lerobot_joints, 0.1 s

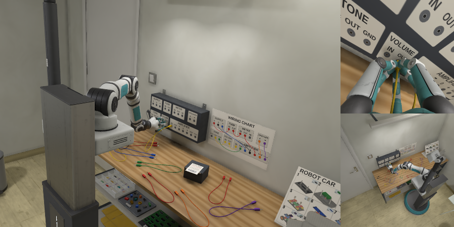R joints -35 84 67 42 -57 89, 791 336 923, 99 0 -17, -6 -95 -31, 8, tips 0 -11 145, 11 -3 145, 6 11 146, -9 8 146, -10 -6 145. Torso joints 837. Base. Camera -549 -986 1688, 68 65 -34, 71 -70 9
{"j1.pos": -34.8, "j2.pos": 83.9, "j3.pos": 66.9, "j4.pos": 42.1, "j5.pos": -57.2, "j6.pos": 88.9, "grip.pos": 5, "thumb_x.pos": 0.0, "thumb_y.pos": -11.3, "thumb_z.pos": 145.0, "index_x.pos": 10.7, "index_y.pos": -2.8, "index_z.pos": 145.0, "middle_x.pos": 5.9, "middle_y.pos": 10.9, "middle_z.pos": 146.3, "ring_x.pos": -9.3, "ring_y.pos": 7.8, "ring_z.pos": 145.7, "little_x.pos": -10.4, "little_y.pos": -6.0, "little_z.pos": 145.5, "t1.pos": 837.2, "forward.pos": 0.0, "left.pos": 0.0, "turn_left.pos": 0.0}

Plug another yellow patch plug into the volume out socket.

{"j1.pos": -35.2, "j2.pos": 83.3, "j3.pos": 68.5, "j4.pos": 42.3, "j5.pos": -58.0, "j6.pos": 89.3, "grip.pos": 26, "thumb_x.pos": 0.0, "thumb_y.pos": -31.1, "thumb_z.pos": 146.4, "index_x.pos": 28.9, "index_y.pos": -9.9, "index_z.pos": 146.4, "middle_x.pos": 18.6, "middle_y.pos": 25.0, "middle_z.pos": 146.2, "ring_x.pos": -17.8, "ring_y.pos": 24.9, "ring_z.pos": 146.1, "little_x.pos": -29.5, "little_y.pos": -8.9, "little_z.pos": 146.3, "t1.pos": 837.2, "forward.pos": 0.0, "left.pos": 0.0, "turn_left.pos": 0.0}
